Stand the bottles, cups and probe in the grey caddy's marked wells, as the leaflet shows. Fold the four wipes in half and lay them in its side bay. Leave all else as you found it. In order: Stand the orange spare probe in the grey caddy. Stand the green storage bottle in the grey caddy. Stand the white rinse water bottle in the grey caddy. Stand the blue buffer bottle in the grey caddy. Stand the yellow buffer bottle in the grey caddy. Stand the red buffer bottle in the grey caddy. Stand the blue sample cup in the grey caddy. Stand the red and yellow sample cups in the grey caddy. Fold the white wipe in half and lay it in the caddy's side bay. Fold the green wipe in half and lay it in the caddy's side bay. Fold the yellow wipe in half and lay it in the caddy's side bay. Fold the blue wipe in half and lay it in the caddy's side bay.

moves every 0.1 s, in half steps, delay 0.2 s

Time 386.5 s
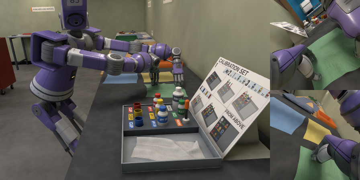C521 R529616585500600504523496597000t514540624i521545624m505542623r488547622e472562509 L567615575500600492501508600052t515487624i521420625m504420625r488419622e500559613

R500508507503500500500
L503502500t500501500
hold
hold
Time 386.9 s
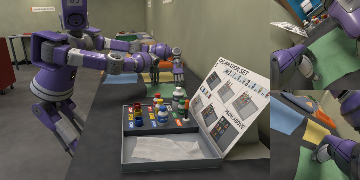C521 R529616586500600504525496597000t514540624i521546624m505542623r488547622e472562510 L567615575500600492501508600053t514487624i521420625m504420625r488419622e500559613

hold
hold
hold
hold
hold
hold
Lt499500500
hold
hold
hold
hold
Lt500499500
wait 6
R499500506t507541475 L501496502t500497500i500502500m500502500r500502500
R501492504t505531484i498489494m500500498r499505501 L501488502t500495500i500505500m500505500r500505500
R499478498t502505496i500507500m499514502r499517501 L502476499t500495500i500505500r500505500
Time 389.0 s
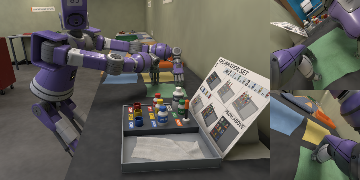C521 R529616586500600505525495597000t514540624i521546624m505542623r488547622e472562510 L568615575500600492501508600052t515487624i521420625m504420625r488419622e500559612

R496468488t500482501i500523501m499526502r499522501 L500468493t500496500i500505500m500505500r500505500
R493476470502494499500t500476502m500526503r500520499 L499474478504502499500t500497500m500501500r500506500
R491490457502488499500t500479502i499518501m500517501r501511499 L499488461509502498500t501484497i500509498m500504499r500502500
R491498447503486500500i499508500m500508500r501506499e498502450 L500498450512502499500t500499500i500502500m500501500
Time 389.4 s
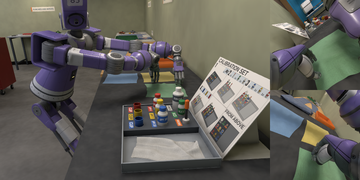C521 R529611585501600505524495597010t515536623i522560625m504561625r486565623e473561508 L568610574500600493501507600041t515482624i521426625m504425625r488425622e500558614

R490498446503488500500 L502500449513502501500t500490498i500506499m500505499
R488498444503488500500 L501500447513502501500t499507501i500496501m500499501
R487500445503488500500 L499500448512502499500
R488500444502486499500 L499502458512502499500
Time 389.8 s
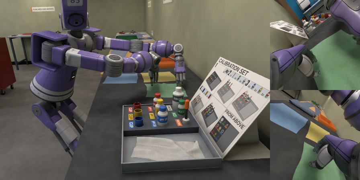C521 R527611575501600507516493599037t515520624i521573626m504573625r487574622e472561498 L568610565500600501503499600028t515473623i521431625m504429625r488426622e502556608

R489500448502488499500 L500506470509502498500
R491502457501490502500 L500512483
R493508468501492502500 L501518492
R497514482 L500520497
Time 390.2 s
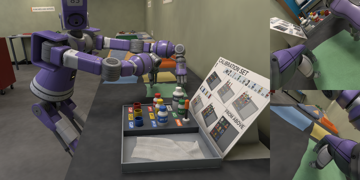C521 R525611564501600509507491599038t515520624i521573626m504573625r487574622e470563488 L568610557501600508504492600038t515480624i521427625m504426626r488426622e503554599

R498520491500498500500 L500518500
R499520498 L500514500
R500518500 L500512500
R500514500 L500510500
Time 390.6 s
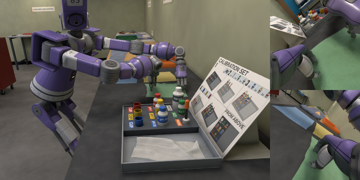C521 R524614560500600509504491600038t515520624i521573626m504573625r487574622e469565486 L568614557501600508504492600038t515480624i521427625m504426626r488426622e503556597

R500512500 L500508503
R500512503 L501506504
R500512507 L502506509501500502500
R500514510e502498506 L502506513
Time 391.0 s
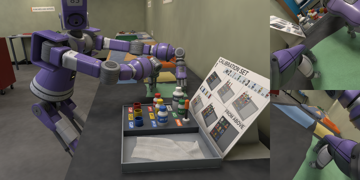C521 R524615560500600509504491600038t515520624i521573626m504573625r487574622e469566486 L568615557501600508504492600038t515480624i521427625m504426626r488426622e502556596

R501514512t500502500 L502506516
R501514514 L502506516m500501499
R501514514t499505500 L502506516
R502514516t499508500 L502506516i500505499
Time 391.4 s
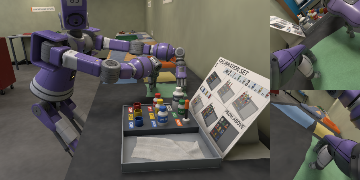C521 R524615562500600508504492600042t515516624i521573626m504573625r487574622e469565487 L568615558501600507504493600040t515480624i521424626m504426626r488426622e502556595

R500514517t500511500 L503506518
R500514517t499514499 L503506518i501506499
R500514517t499518499 L502506516m500500501
R500514517t499522498 L502504513
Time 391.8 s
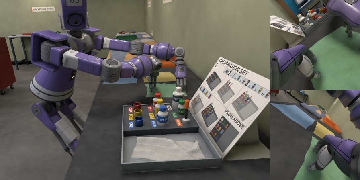C521 R524615564500600507504493600049t515509625i521573626m504573625r487574622e470565489 L568615561500600508504492600039t515480624i521425625m504427625r488426622e502556597

R500514517t499524497 L502504513i500504500
R499514516t500526497 Li499500500m500501500
Rt500526496 Li499498501
Rt501515498i500498500m500499500r500498500 L502506506
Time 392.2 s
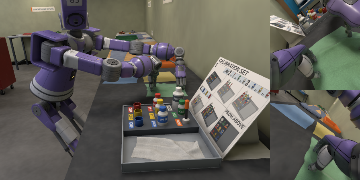C521 R524615566500600507504493600045t514513625i521573626m504573625r487574622e470564491 L568615563501600508504492600037t515480624i522430625m504425626r488426622e502557599

R499512508i500493499m500496499r500493500 Li500498500m500503499
Rt502508499i500491499m500494499r500491500 Lm500503500
Rt502505499i500495499m500496499 Lm500502500
Rt502505500m500498500r500496500 Lm500499500
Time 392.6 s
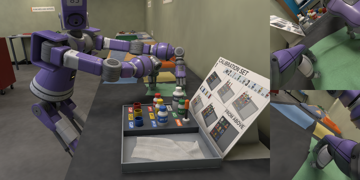C521 R524616566501600507504493600034t513522624i521570625m504572625r487572622e470565492 L568615563501600508504492600038t515480624i521427625m504426625r488426622e502557600

Rt502504500r500497500 Lm500499500
Rt502503500
Ri500501501
Rt502503500 L501504502
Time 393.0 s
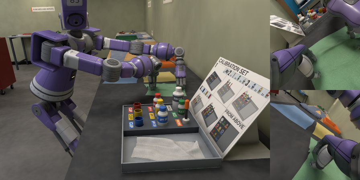C521 R524615567501600508504492600031t513521624i521565624m504568625r487563622e470565492 L568615563500600508504492600038t515480624i521426625m504427625r488426622e502557600

R500512503501500502500t502502500 L501498502500500500500i500501501
R498512504498500501500 L502492503497500500500
R499514506496500501500 L502486503496500501500
R499514506496500501500 L501480502494500499500
R499514506494500502500 L500478500493500500500
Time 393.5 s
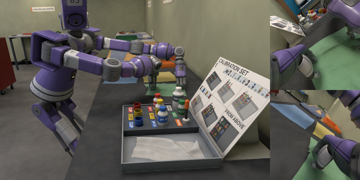C521 R524616567501600506504494600032t514520624i521566625m504568625r487563622e471565492 L568614564501600507504493600038t515480624i521427626m504427625r488426622e502557601

R498514504494500502500 L501480502493500500500i500500499
R498514504494500502500 L501482502494500502500
L501484502496500501500
hold
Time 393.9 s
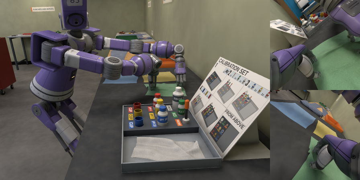C521 R524616567500600501504499600033t514519624i521566625m504568625r487563622e471563494 L568610564501600502504498600038t515480624i521427625m504427625r488426622e502556604

R498512501i500501500 L502498499
hold
hold
hold
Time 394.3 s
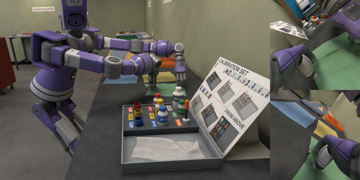C521 R524616567500600500504500600033t513519624i521566625m504568625r487563622e472563495 L568608563500600501504499600038t515480624i521427625m504427625r488426622e502555605

hold
hold
L501502502
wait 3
Rt503515500r500505500
hold
Rt503519500
Rt504525497
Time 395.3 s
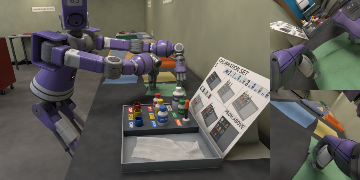C521 R524616567500600500504500600032t514520625i521567625m504568625r487565622e472563495 L568609563500600501504499600038t515480624i521427625m504427625r488426622e502555604

Rt504529495 L503502500
R498516507503498500500t505528493
Rt503515497
Rt502508497
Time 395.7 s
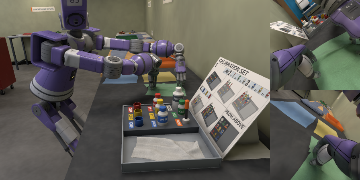C521 R525616566500600499504501600024t514528627i521567625m504568625r487568622e472562495 L568609563500600501504499600038t515480624i521427625m504427625r488426622e502555604

Rt501502498
Rt501504497
Rt502507496
Rt502511497
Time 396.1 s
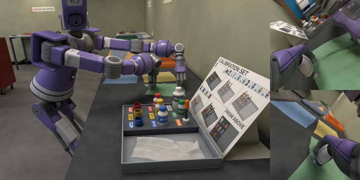C521 R524616567500600499503501600021t515531625i521567625m504568625r487568622e472562495 L568609563500600501504499600038t515480624i521427625m504427625r488426622e502555604

Rt500494500i500501501
Rt497470502i501504502
Rt495466503i502507502m500501501
Rt496469502i503511503
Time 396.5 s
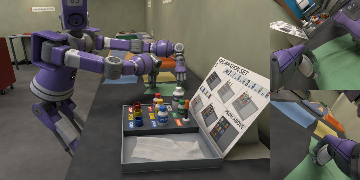C521 R524616568500600501503499600014t516537622i520564624m504567624r487568622e472563495 L568609564500600501504499600038t515480624i521427625m504427625r488426622e502555604

Rt496472500i501508501
Rt496467496i499500499
Rt496468494i499498499
Ri499496499
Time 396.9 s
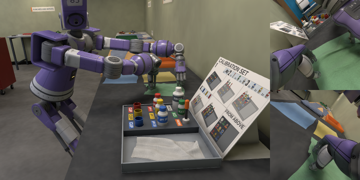C521 R524616569500600501503499600045t511509626i522570626m504568625r487568622e472563496 L568609564500600501504499600038t515480624i521427625m504427625r488426622e502555604

Rt499494498i498491499
Rt501502501i498487498
Ri498487498
Ri498486497
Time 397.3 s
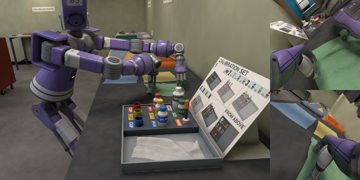C521 R524616569500600502503498600072t508483620i522571626m504568625r487568622e471563495 L568609564500600501504499600038t515480624i521427625m504427625r488426622e502555604

Ri499486497
hold
Ri501499499
Ri502508502
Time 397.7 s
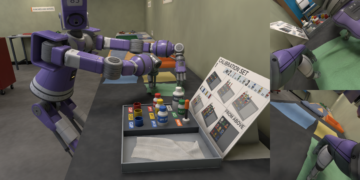C521 R524616569500600502503498600062t509486622i519557624m504568625r487568622e471563495 L568609564500600501504499600038t515480624i521427625m504427625r488426622e502555604

Ri501511502
Ri501508502 Li500498500m500498500r500498500
Lt502487500i500482500m500486500r500485500
Li499487501m500482502r501482501
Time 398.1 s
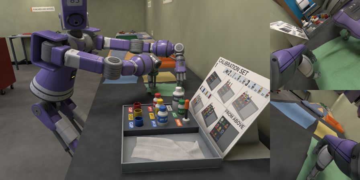C521 R524616568500600502503498600064t509486622i521561624m504569625r487568622e471563495 L568609563500600501504499600038t515480624i521427625m504427625r488426622e502555604

Li499491501m500482501r500482500
Li500496501m500482500r500486499
Li500495500m500484498r500488499
Li500494500r500491499
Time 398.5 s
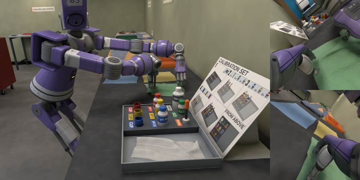C521 R524616568500600502503498600065t509486622i521563624m504569625r487568622e471563495 L568609563500600501504499600043t516468624i520413626m504407627r488406622e502555604

Li500495500m500495499r500494500
Li500496500r500496500
Li500496500
Li500495499
Li500495499
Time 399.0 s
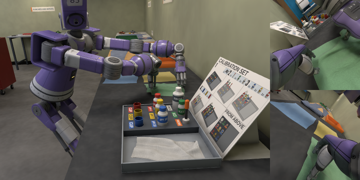C521 R524616568500600502503498600065t509486622i521563624m504570625r487568622e471563495 L568609563500600501504499600052t517467624i520406626m504394625r488395622e502555604

Li500495499
hold
L501506502i500497499
L500512503500502500500i501497499
